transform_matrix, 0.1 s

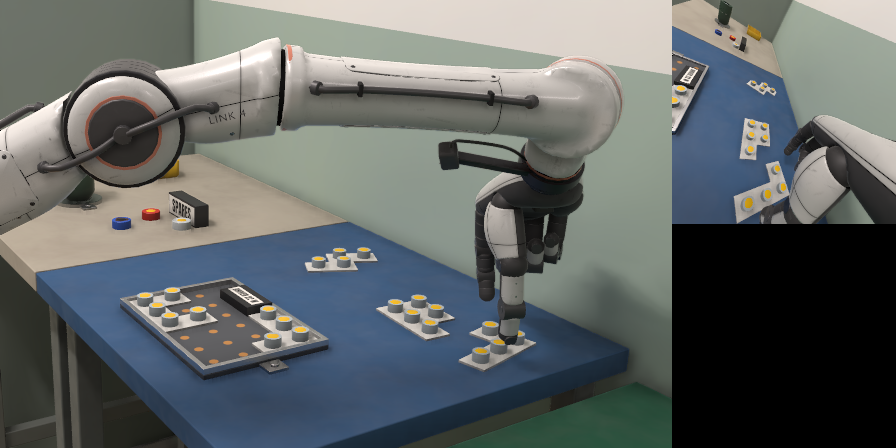R 763 -191 49, 0 0 -100, 52 85 1, 66, tips 21 7 177, 21 126 178, 9 62 106, -14 57 94, -30 55 85. Base. Camera 28 -919 449, 54 79 -29, 83 -56 4
matrix: -0.852 0.523 0.003 0.763 0.523 0.852 0.005 -0.191 0.000 0.006 -1.000 0.049; gripper: 0.066; thumb: 0.021 0.007 0.177; index: 0.021 0.126 0.178; middle: 0.009 0.062 0.106; ring: -0.014 0.057 0.094; little: -0.030 0.055 0.085
base: 0.000 0.000 0.000

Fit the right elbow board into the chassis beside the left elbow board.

matrix: -0.852 0.523 0.003 0.763 0.523 0.852 0.005 -0.191 0.000 0.006 -1.000 0.048; gripper: 0.064; thumb: 0.021 0.009 0.177; index: 0.021 0.123 0.178
